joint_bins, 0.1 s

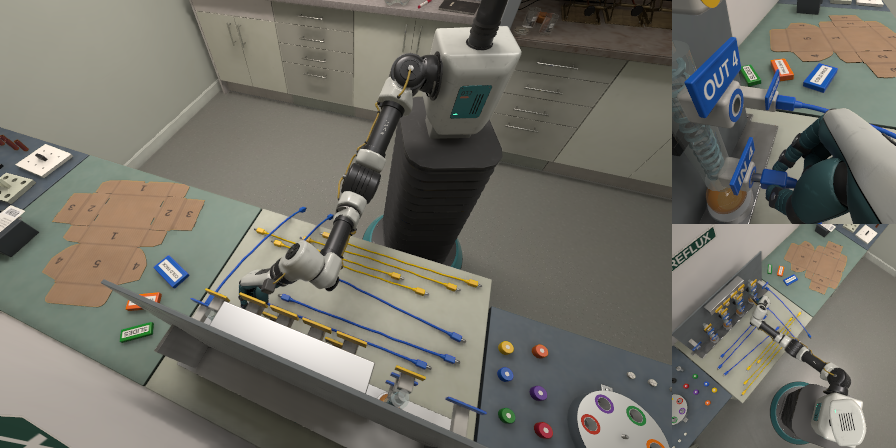R joints 54 24 43 -30 -73 115, 615 -606 926, 51 -26 -82, -44 -90 1, 3, tips 15 33 124, 18 57 126, 7 45 63, -10 44 55, -22 42 51. Torso joints 313. Base. Camera 872 -352 1679, -57 -4 -82, -2 100 -4

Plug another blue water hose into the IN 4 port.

128 128 128 128 128 128 0 128 128 127 128 127 126 128 128 128 128 128 128 128 128 128 128 128 128 128
